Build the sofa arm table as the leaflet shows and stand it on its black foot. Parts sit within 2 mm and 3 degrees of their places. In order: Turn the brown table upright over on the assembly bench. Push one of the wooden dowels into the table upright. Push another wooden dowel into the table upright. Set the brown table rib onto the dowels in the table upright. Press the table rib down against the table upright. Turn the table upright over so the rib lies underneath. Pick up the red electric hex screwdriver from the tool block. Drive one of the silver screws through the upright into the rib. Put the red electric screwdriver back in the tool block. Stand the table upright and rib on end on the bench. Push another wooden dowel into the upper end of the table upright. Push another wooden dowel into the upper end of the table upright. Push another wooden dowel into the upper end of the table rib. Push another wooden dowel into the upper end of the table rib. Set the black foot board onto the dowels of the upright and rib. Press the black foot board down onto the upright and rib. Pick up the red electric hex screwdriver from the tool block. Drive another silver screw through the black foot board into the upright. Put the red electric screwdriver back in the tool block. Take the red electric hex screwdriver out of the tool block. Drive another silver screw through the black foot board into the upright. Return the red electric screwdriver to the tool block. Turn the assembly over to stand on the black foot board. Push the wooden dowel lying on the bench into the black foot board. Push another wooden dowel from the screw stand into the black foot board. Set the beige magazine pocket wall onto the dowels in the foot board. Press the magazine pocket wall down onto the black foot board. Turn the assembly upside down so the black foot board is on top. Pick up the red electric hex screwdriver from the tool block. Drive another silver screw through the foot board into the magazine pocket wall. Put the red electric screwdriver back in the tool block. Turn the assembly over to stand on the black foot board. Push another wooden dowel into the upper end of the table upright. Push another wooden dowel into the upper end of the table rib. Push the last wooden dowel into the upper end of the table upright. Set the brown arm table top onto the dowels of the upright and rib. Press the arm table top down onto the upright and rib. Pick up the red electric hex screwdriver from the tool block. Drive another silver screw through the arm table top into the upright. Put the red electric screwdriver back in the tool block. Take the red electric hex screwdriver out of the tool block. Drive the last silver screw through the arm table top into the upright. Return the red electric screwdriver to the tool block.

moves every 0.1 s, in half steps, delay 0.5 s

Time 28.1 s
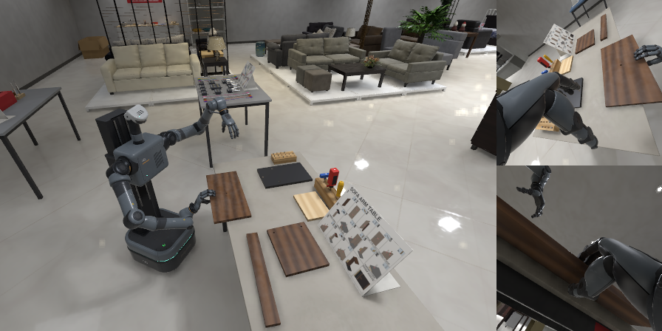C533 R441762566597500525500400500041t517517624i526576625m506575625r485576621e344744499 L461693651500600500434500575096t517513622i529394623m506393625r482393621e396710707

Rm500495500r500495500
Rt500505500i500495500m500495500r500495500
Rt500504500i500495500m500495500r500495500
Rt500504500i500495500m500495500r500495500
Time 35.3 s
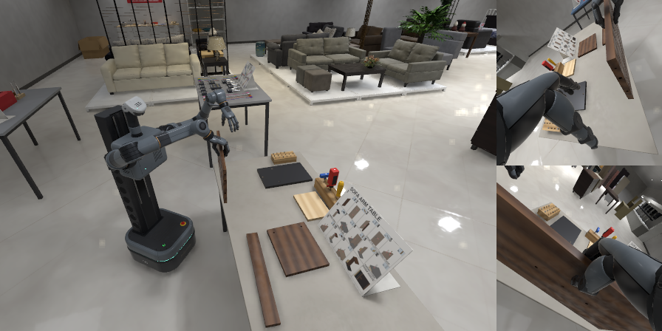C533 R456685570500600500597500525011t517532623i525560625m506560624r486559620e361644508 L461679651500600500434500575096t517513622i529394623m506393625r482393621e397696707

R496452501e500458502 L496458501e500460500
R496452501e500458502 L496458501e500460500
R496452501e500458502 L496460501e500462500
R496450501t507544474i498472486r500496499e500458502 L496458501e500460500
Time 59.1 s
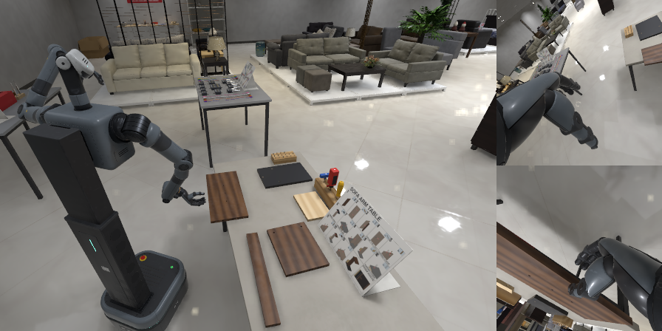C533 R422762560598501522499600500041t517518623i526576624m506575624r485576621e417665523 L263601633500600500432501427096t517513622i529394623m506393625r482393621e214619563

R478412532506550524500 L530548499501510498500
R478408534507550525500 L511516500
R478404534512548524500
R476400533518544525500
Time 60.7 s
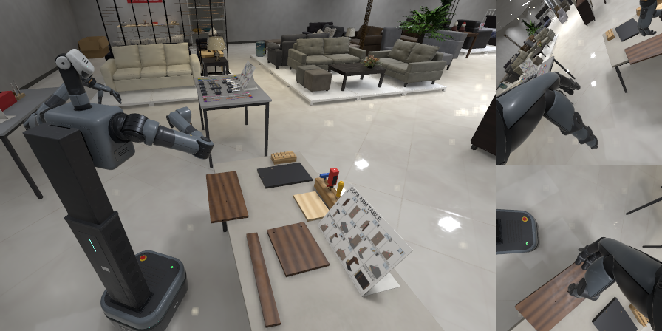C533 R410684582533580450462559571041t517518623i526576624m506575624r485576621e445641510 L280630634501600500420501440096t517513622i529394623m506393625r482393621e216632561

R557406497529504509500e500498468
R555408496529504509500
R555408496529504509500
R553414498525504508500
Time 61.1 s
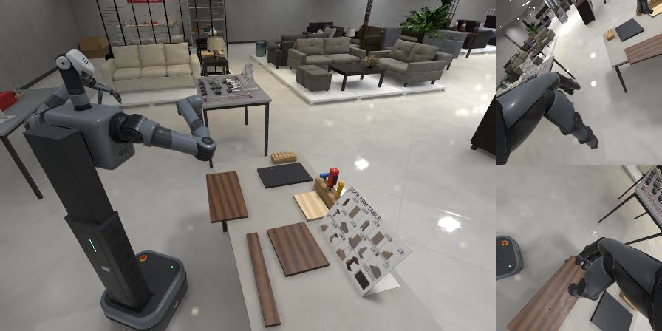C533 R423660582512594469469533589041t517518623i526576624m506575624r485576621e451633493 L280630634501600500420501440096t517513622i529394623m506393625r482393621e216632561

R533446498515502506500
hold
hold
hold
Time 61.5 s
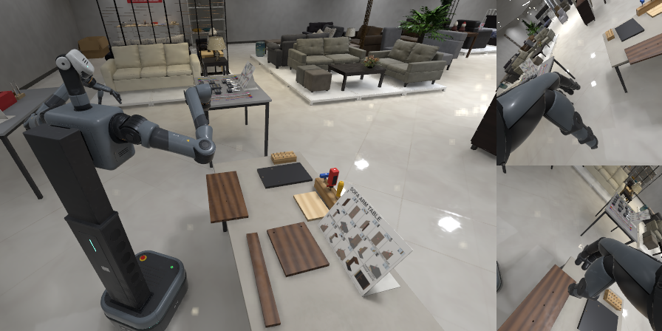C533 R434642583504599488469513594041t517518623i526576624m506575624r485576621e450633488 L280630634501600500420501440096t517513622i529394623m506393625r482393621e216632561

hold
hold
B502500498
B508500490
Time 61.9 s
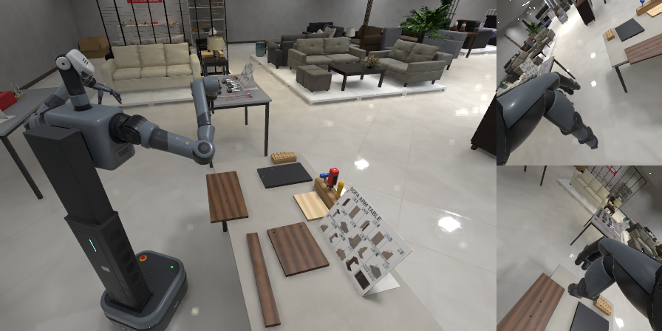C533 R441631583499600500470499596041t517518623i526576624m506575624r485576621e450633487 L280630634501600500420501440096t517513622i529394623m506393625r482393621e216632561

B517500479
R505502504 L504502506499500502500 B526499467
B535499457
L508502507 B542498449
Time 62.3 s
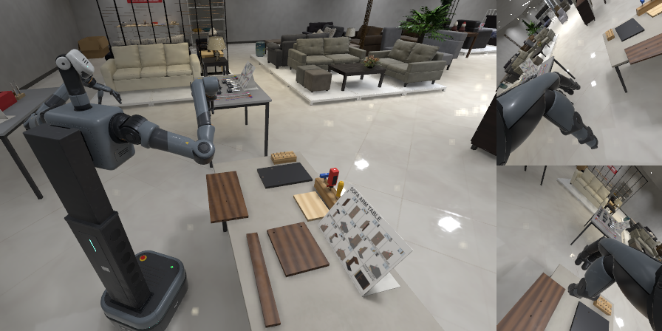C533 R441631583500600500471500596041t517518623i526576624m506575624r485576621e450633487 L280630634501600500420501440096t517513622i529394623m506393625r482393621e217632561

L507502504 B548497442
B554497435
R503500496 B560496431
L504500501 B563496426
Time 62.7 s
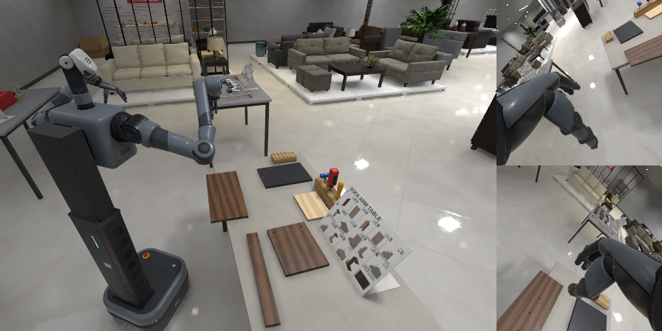C533 R449630581500600500478500597041t517518623i526576624m506575624r485576621e453633486 L293630645500600500416501446096t517513622i529394623m506393625r482393621e227632581

B564495423
B566495422
L504498496 B566495423
B565495425
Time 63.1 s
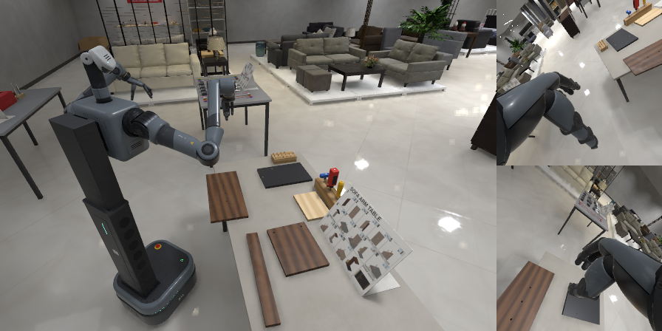C533 R470630578500600500493500600041t517518623i526576624m506575624r485576621e457633483 L325630665500600500409500460096t517513622i529394623m506393625r482393621e246632609

B562495428
B558496434
B553497440
L495498497 B546497447
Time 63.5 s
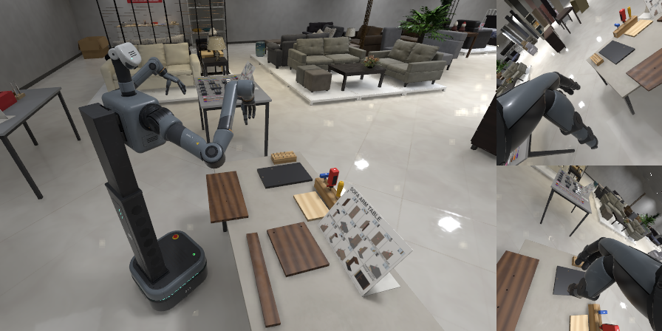C533 R498631568500600500517500599041t517518623i526576624m506575624r485576621e463633478 L378630687500600500402500482096t517513622i529394623m506393625r482393621e288632650

R495498498 B540498453
B531498464
B523499474
R494496501 B515499484
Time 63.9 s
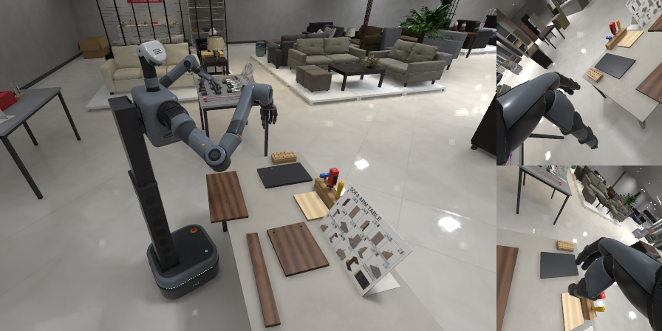C533 R522631551500600500538500592041t517518623i526576624m506575624r485576621e468633472 L432630694500600500400500505096t517513622i529394623m506393625r482393621e336632679

R493496504 L489498501 B506499494
L490498503 B500499491
B499499477
R495498496 L498496496 B500499458
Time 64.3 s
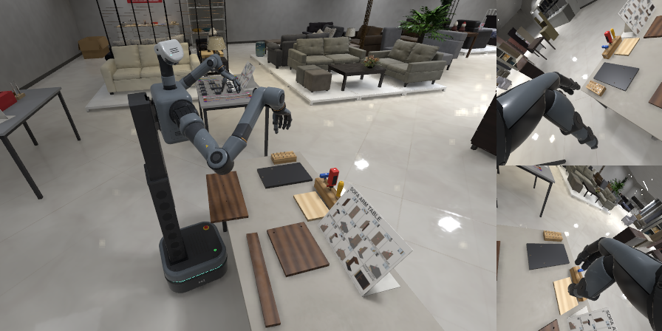C533 R537631537499600500553500585041t517518623i526576624m506575624r485576621e470633467 L470630692500600500402500520096t517513622i529394623m506393625r482393621e374632693

B500499444
R506504491 L510500494 B500499436
B500499432
B500499430
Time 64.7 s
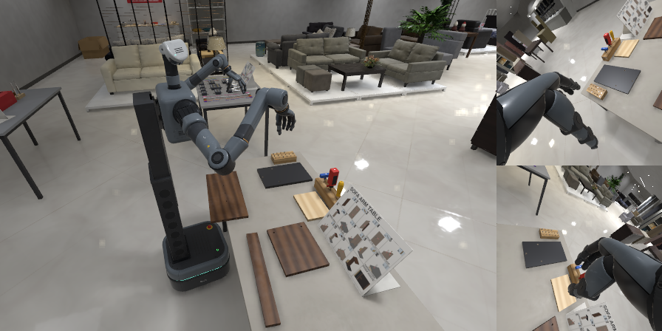C533 R538631535500600500555500584041t517518623i526576624m506575624r485576621e469633465 L475630692500600500403500523096t517513622i529394623m506393625r482393621e379632693

B499499432
L496500501 B499499435
B499499444
B500499455
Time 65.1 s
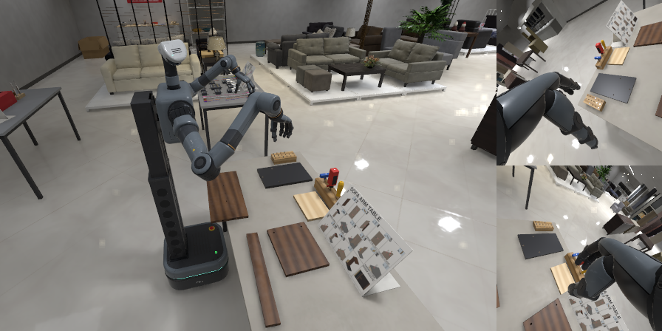C533 R531631510500600500568500573041t517518623i526576624m506575624r485576621e449633453 L496630675500600500408500539096t517513622i529394623m506393625r482393621e403632694

B500499470
R502500504 L499500504 B500499486
R503498507 L497500508
hold
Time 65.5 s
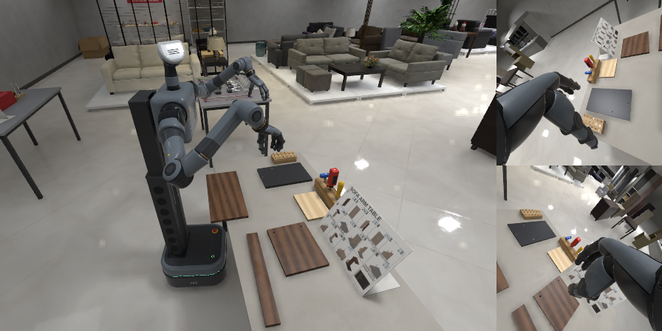C533 R517630486500600500580500560041t517518623i526576624m506575624r485576621e430633445 L513630655500600500417500555096t517513622i529394623m506393625r482393621e423632691

hold
hold
hold
hold
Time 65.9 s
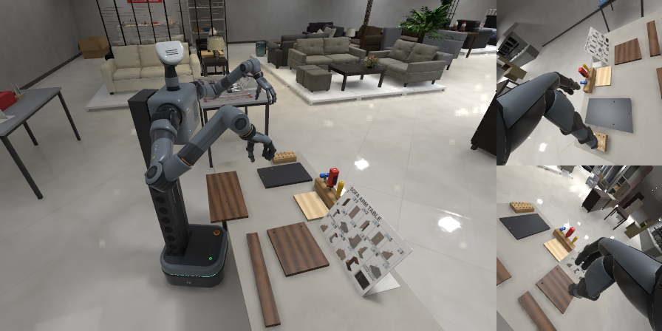C533 R509631473500600501586500551041t517518623i526576624m506575624r485576621e418633442 L521630642500600500423500563096t517513622i529394623m506393625r482393621e435632687

hold
hold
B500500500 E503500
E517500
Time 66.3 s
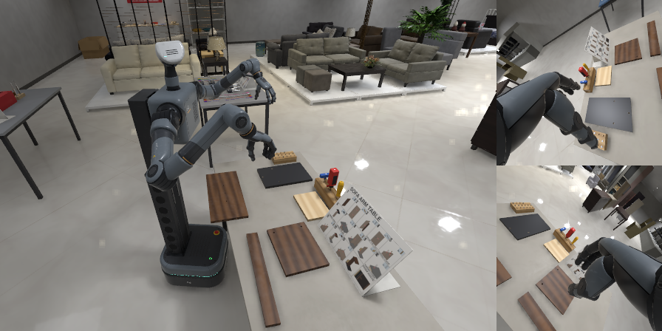C533 R509631475500600500586500552041t517518623i526576624m506575624r485576621e419633442 L521630643500600500422500563096t517513622i529394623m506393625r482393621e434632687

E542501
E572501
E602502
E627502
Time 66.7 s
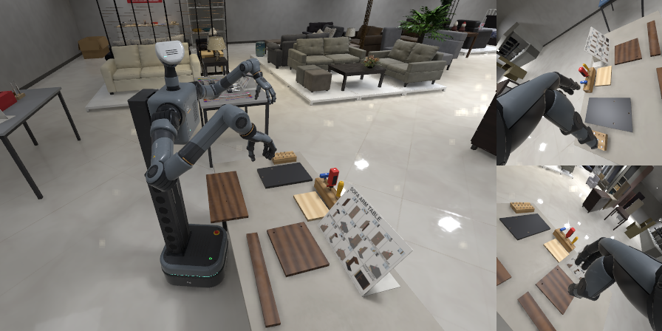C533 R509631475500600500586500552041t517518623i526576624m506575624r485576621e419633442 L521630643500600500422500563096t517513622i529394623m506393625r482393621e434632687

E646503
E658503
E662503
E658503
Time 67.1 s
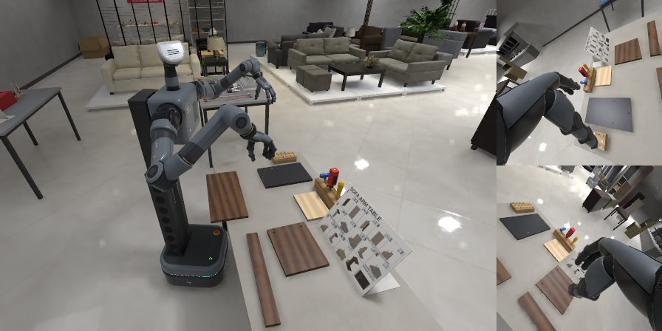C533 R509631474500600500586500552041t517518623i526576624m506575624r485576621e419633442 L521630643500600500422500563096t517513622i529394623m506393625r482393621e434632687

E646503
E626503
E599502
E567501
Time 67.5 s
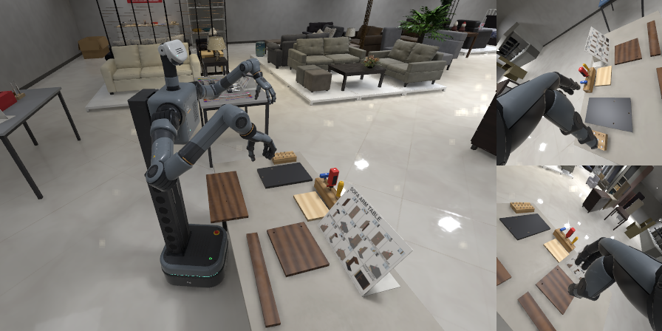C533 R509631475500600500586500552041t517518623i526576624m506575624r485576621e419633442 L521630643500600500422500563096t517513622i529394623m506393625r482393621e434632687

hold
hold
hold
hold
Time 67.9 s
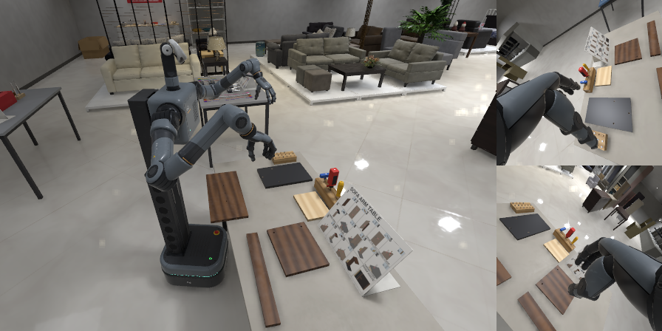C533 R509631475500600500586500552041t517518623i526576624m506575624r485576621e419633442 L521630643500600500422500563096t517513622i529394623m506393625r482393621e434632687

hold
hold
hold
hold
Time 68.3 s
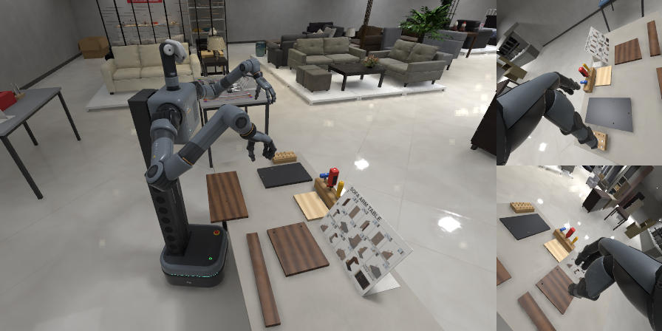C533 R509631475500600500586500552041t517518623i526576624m506575624r485576621e419633442 L521630643500600500422500563096t517513622i529394623m506393625r482393621e434632687

Lm500513500r500505501
Lm500539491r502527499
Li500501500m500557469r505559479
Lm500548455r504560453
Lm500525460r502537449
Lr500511466
hold
Lr500500496
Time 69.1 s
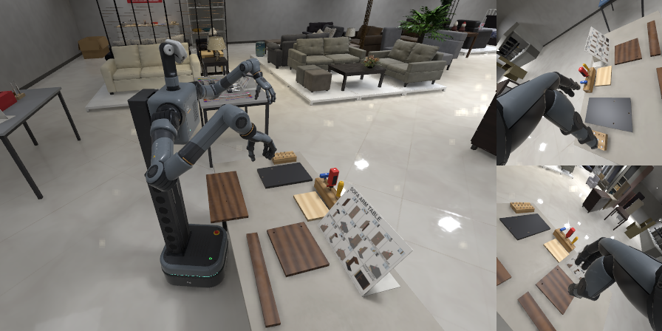C533 R509631475500600500586500552041t517518623i526576624m506575624r485576621e419633442 L521630643500600500422500563090t517513622i529394623m506419621r484410622e434632687

L503516503500498500500t500496501i499509501m500500499
L512554510500494500500t500490502i499515502
L519586518500490500500t500489502i499516498
L520598519500490500500t500488500i499513492
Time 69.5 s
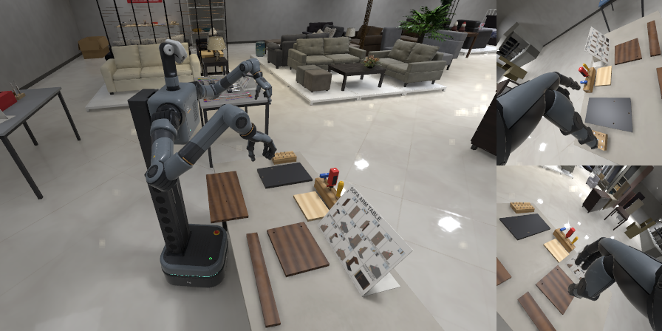C533 R509631475500600500586500552041t517518623i526576624m506575624r485576621e419633442 L521630643500600500422500563071t517513622i529395624m506456577r487460571e434632687

L522600518500490500500t500489496i499512486
L522598518501488498500t500490491i499510487
L522598518501488498500t500488485i499510492
L522598518500490500500t500489487i499510497
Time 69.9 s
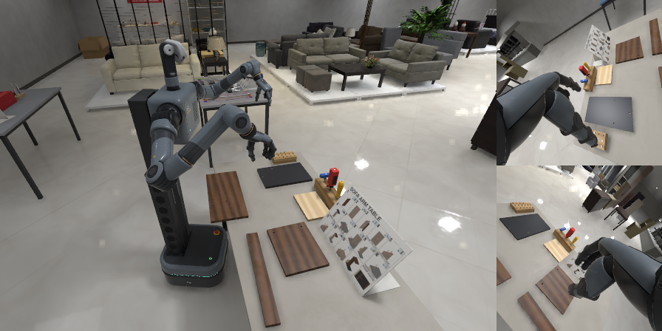C533 R509631474500600500586500552041t517518623i526576624m506575624r485576621e419633442 L523638644500600500420500561059t517507623i528406625m506456575r487460567e431636687

L523598519500488500500t500490492i499510499
L520596519501488498500t500490497i499511500
L520598519501488498500t500489499i500505500
L522598518500490497500t500490500i500505500
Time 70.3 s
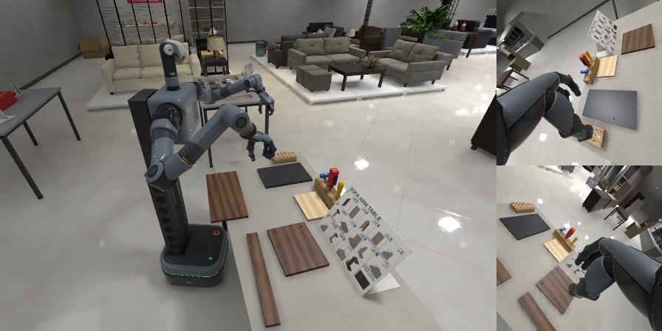C533 R510631475500600500586500552041t517518623i526576624m506575624r485576621e419633442 L527657648500600500416500554038t517494620i527421612m506456575r487460567e428641685

L522598518500490497500t500492500
L523598519501488498500t500503500i500503499r500500499
L523596519501488498500t501496497i499511495m500500498r500500498
L523598519501488498500t500501500i500501500m500501500r500500499
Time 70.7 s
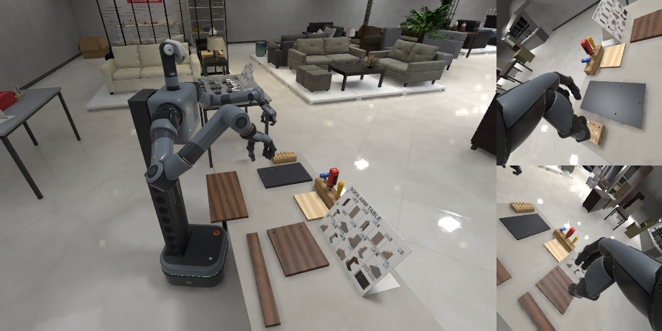C533 R510631475500600500586500552041t517518623i526576624m506575624r485576621e419633442 L532679653499600500412499547020t517481608i526433609m506456575r487460567e426648682

L524596518501488498500t500497500i500498501m500500501
L523596516501490498500t499499501m500500501r500500501
L522596518501490498500
L523596519501488498500t500499500
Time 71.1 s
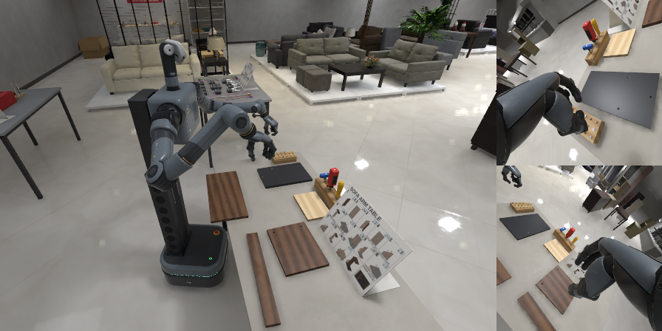C533 R509631475500600500586500552041t517518623i526576624m506575624r485576621e419633442 L537703658500600500408500539009t517473608i525439609m506456575r487460567e427656675

L523592516500488497500
L518582513498492499500
L512564507500494500500
L506530505
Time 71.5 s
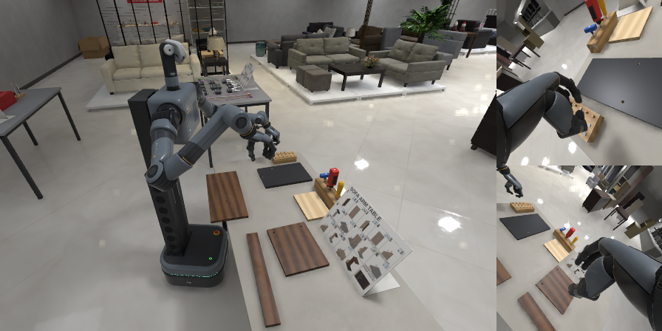C533 R509631475500600500586500552041t517518623i526576624m506575624r485576621e419633442 L542725662499600500405499531006t517470608i525439609m506456575r487460566e433662668

hold
L499498502501500498500
hold
hold
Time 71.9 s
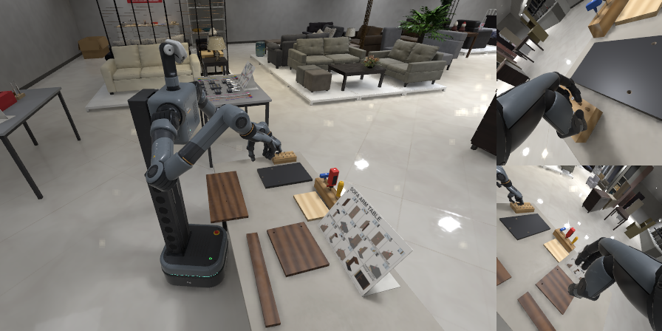C533 R510631475500600500586500552041t517518623i526576624m506575624r485576621e419633442 L546743665499600499403500525005t517469608i525439609m506456575r487460567e441664661

hold
hold
hold
L505508497
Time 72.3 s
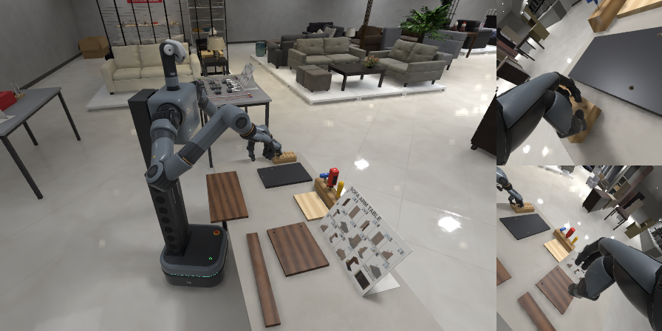C533 R509631475500600500586500552041t517518623i526576624m506575624r485576621e419633442 L547747666500600500403500523005t517469608i525439609m506456575r487460567e443664659

L511518493
L508518494
L504516498
L500514500
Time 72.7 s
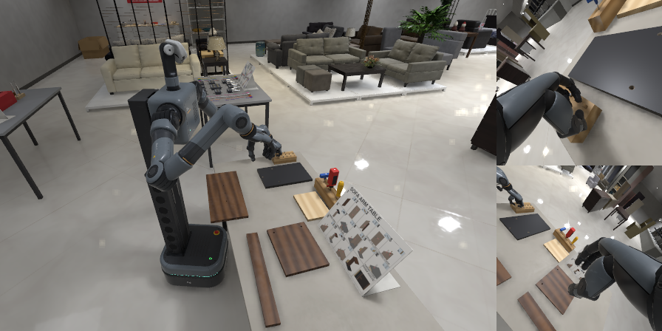C533 R510631475500600500586500552041t517518623i526576624m506575624r485576621e419633442 L547747666500600500403500523005t517469608i525439609m506456575r487460567e443664659

L500510500
hold
hold
hold
